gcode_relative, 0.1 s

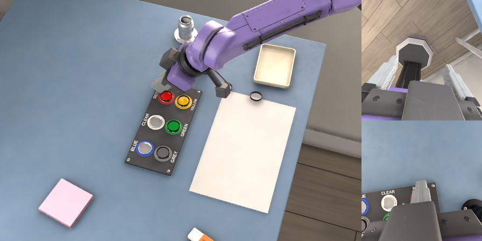R 640 -576 28, 44 -36 -83, -63 -77 0, 0. L 405 -41 171, 0 0 -100, 0 -100 0, 94. Camera 874 168 1077, -19 -51 -84, -93 37 -1

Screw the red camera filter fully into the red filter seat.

T1 G91 G1 X-5.2 Y5.0 Z0.9 A0.0 B0.0 C0.0 S0.1
T2 G91 G1 X0.1 Y0.2 Z0.0
